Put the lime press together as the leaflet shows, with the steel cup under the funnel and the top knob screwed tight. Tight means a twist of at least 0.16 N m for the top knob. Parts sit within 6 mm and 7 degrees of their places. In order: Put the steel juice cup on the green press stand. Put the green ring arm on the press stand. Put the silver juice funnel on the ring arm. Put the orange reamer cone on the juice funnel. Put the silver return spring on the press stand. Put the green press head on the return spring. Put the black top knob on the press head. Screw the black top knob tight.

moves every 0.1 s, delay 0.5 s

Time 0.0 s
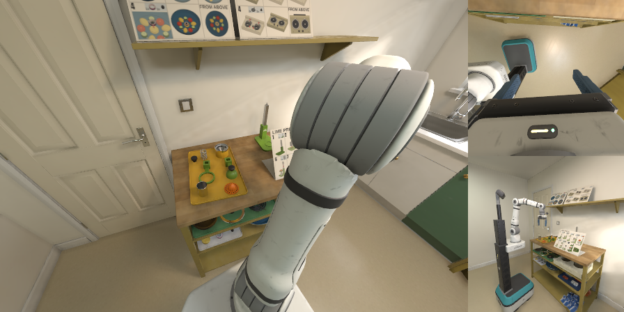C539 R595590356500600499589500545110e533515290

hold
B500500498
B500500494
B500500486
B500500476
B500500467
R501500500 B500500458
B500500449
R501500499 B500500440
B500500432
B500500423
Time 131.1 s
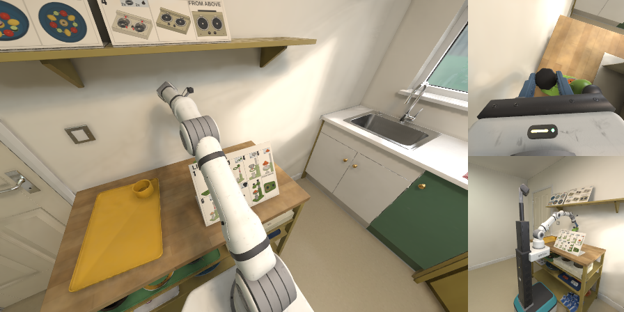C539 R453601454535582545580499440041e478559348

hold
hold
hold
hold
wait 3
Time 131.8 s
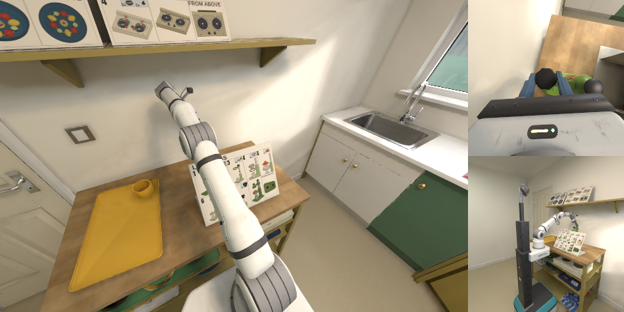C539 R453601454540582541571500430041e476563350

R500500500500500500512
R500501500
R499502499
R499501499500501500500
R500500499500499500500
R500500500500488500500
R500499501500475500500
R499498500500461501500
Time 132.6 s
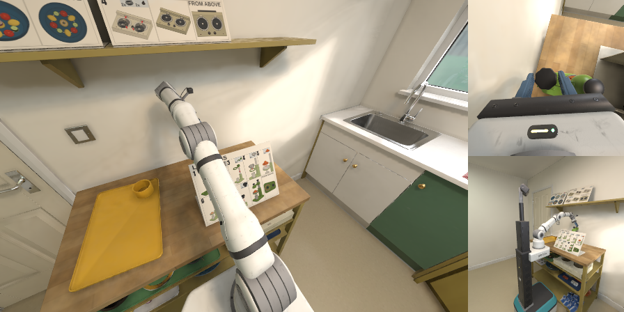C539 R453601454540582541571500430053e476563350

R498499500500451501500
R498499500501450500500
R498498500501454500500
R497499500501460500500
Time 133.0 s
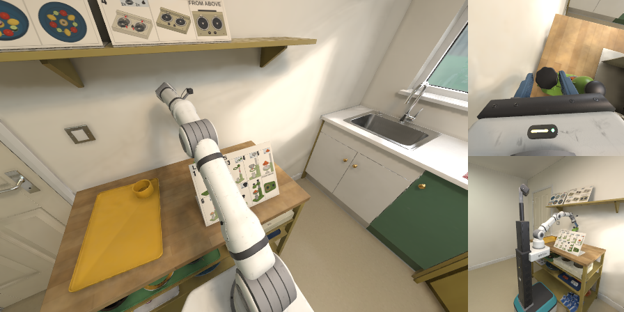C539 R452602454538582543575500434053e477559348

R498500500500463501500
R499499500500465500500
R499498500500465500500
R498500499500462500500
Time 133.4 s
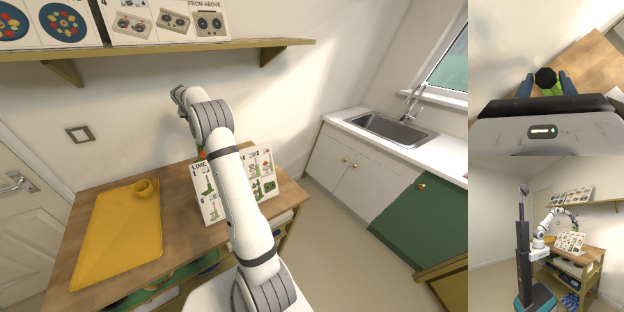C539 R451602454502582557600499497053e489541339

R498501499500458500500
R498500498500452500500
R498500498500449500483
R498500498501454500500
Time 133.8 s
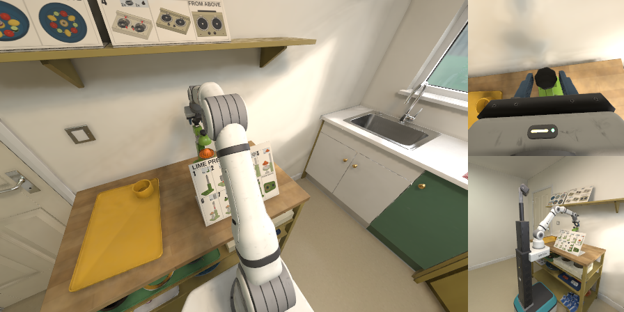C539 R450601454474582551589500546053e497538338

R499501498500463500500
R500500497500478500500
R501500499500494501500
R501500500500511501500
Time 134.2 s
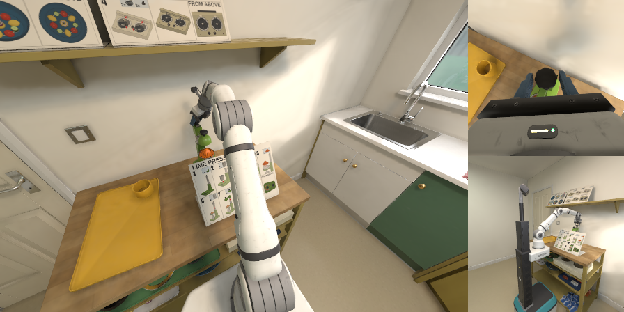C539 R450601454452582531554500584053e502544346

R501501501500525500495
R501501502500539499500
R502501502499548499500
R503501502499549499500
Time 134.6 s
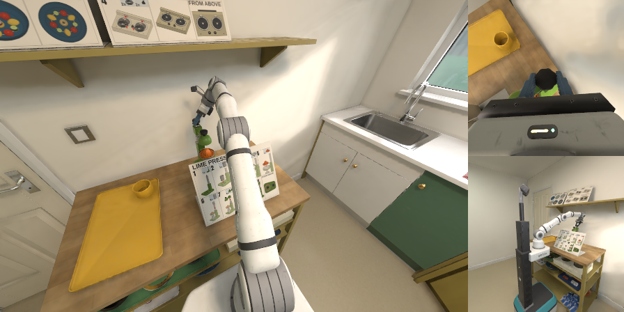C539 R449601453443582502504500600040e502562360

R503501501499545500500
R503501500499540500500
R502501500499536501500
R502501499499534501500
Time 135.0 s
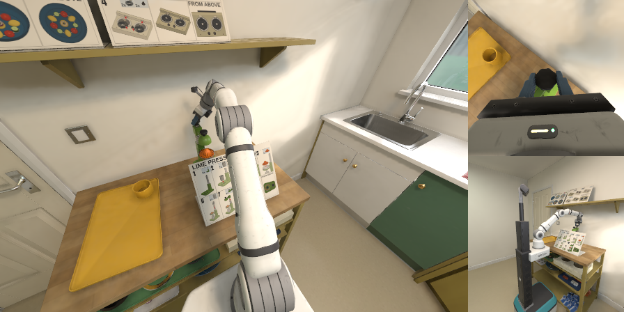C539 R449601454445581520534500594040e502550352

R502501499499534501500
R502502498498536501500
R502502498498539501500
R502502498499545502500
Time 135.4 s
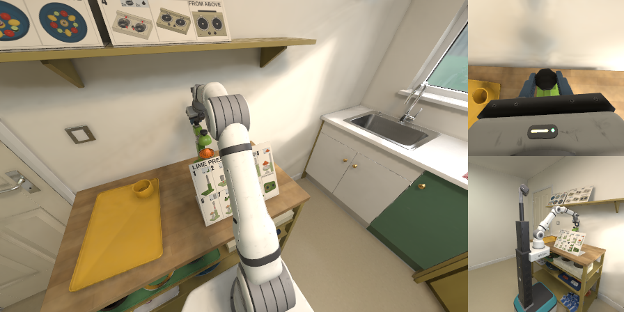C539 R450601455472582550587499550040e499538339

R502502497500549502500
R501502497500545501500
R501502497500536501500
R500502498500526501500
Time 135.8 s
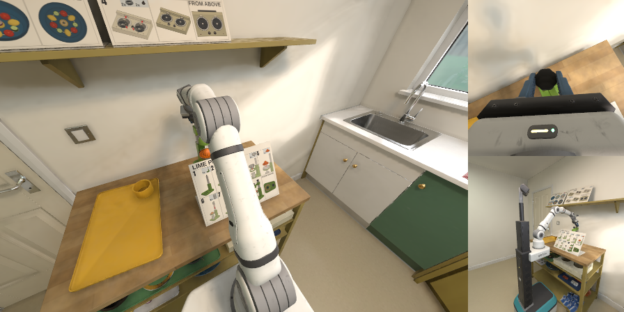C539 R451601455499582558600499504040e493539337

R500502499500518501500
R501502499500511500500
hold
R500502500501503500500
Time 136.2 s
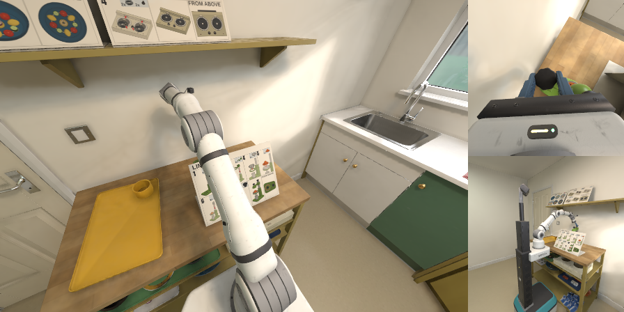C539 R452601454532582548584499446041e481551344

hold
hold
R500500500500500500500
hold
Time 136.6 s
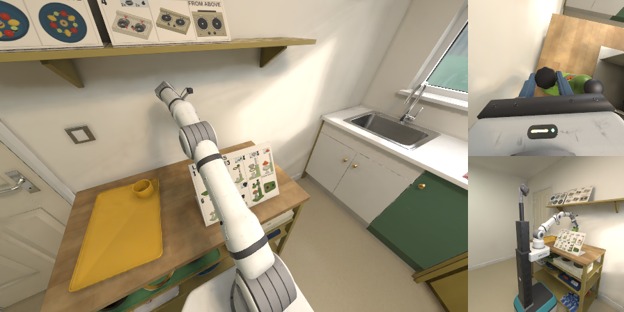C539 R452601454540582541572499431041e476562350

hold
hold
R500500500500500500518
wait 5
R499496498
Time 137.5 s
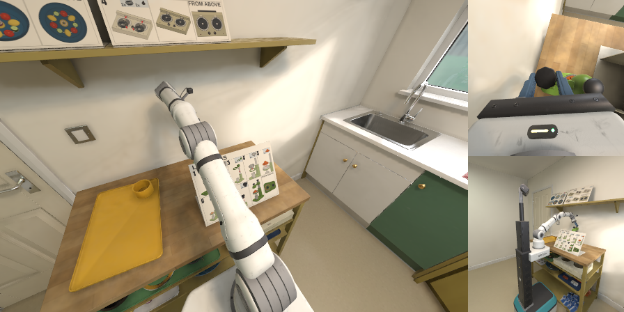C539 R452601454540582541572500431040e476562350

R494487493
R494480485500499501500
R501482474498495502500
R511486466497491503500
R519488457495488504500
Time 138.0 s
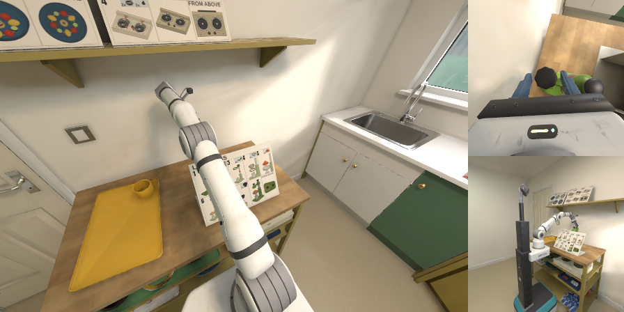C539 R452601454540582541572500431058e476562350

R522490450494486505500
R523492448493486505500
R523492451493487504500
R519494460494489503500
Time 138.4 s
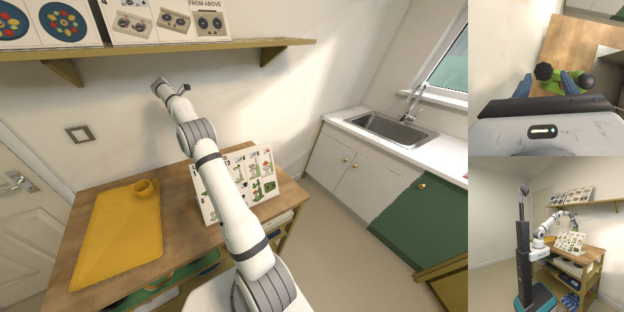C539 R451596448538583541574500433058e478555345

R514496469495491502500
R509497481497495501500
R504498492
hold
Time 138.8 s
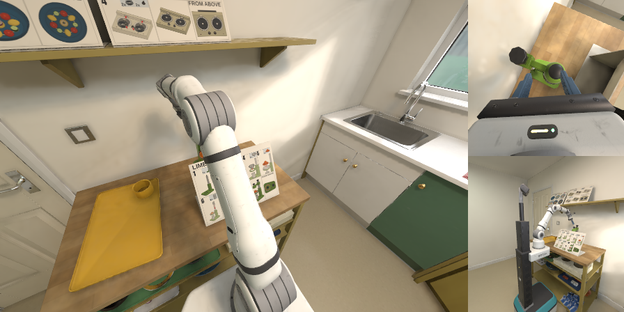C539 R459592430525588541585500447058e491531326

hold
hold
hold
hold
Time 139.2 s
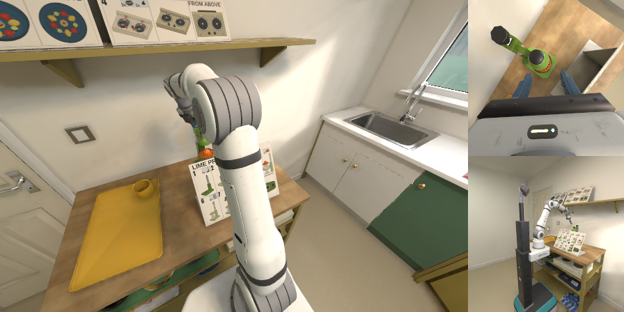C539 R465589417517591538591500459058e500523314

hold
hold
hold
hold
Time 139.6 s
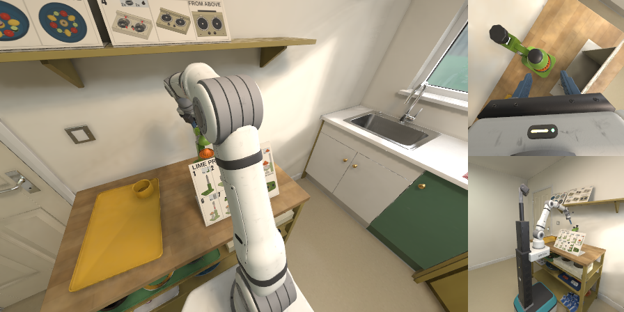C539 R465589416517591538591500459058e500523313

hold
hold
hold
hold
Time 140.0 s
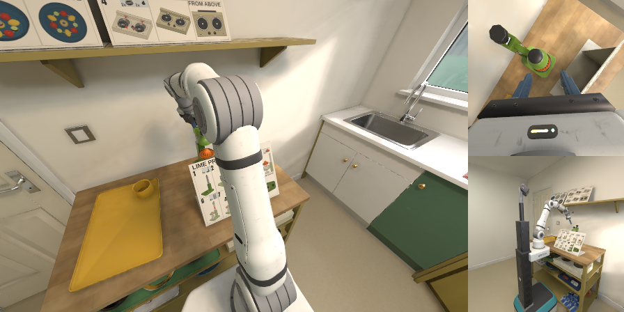C539 R465589416517591538591500459058e500523313

hold
hold
hold
hold
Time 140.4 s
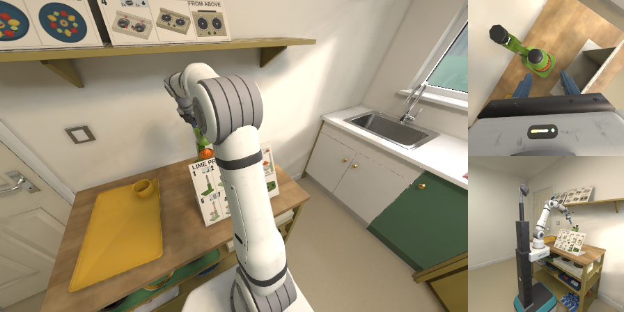C539 R465589416517591538591500459058e500523313

done
